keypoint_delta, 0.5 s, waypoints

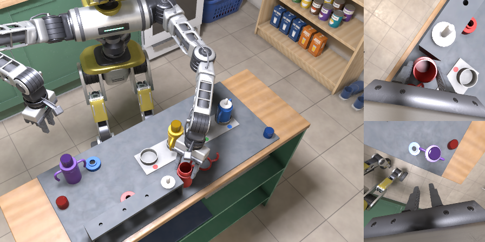R -404 953 710, 0 100 0, -31 0 -95, 25. L 56 1097 634, -18 94 -29, -85 0 52, 56. Base. Camera 1185, 3 79 61, 100 -4 0

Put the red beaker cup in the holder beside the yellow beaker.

R500500500 L496390503509500495492500505 B500500500
